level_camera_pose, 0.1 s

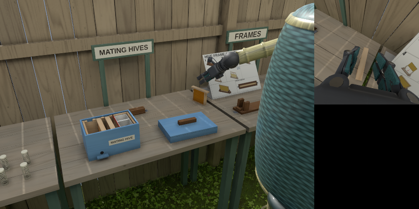R 275 530 1418, -48 66 58, 77 -1 64, 48. Base. Camera 1553, -1 44 90, 100 2 0
R569633604452566558577499564048 B500500500

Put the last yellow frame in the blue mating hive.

R568635606
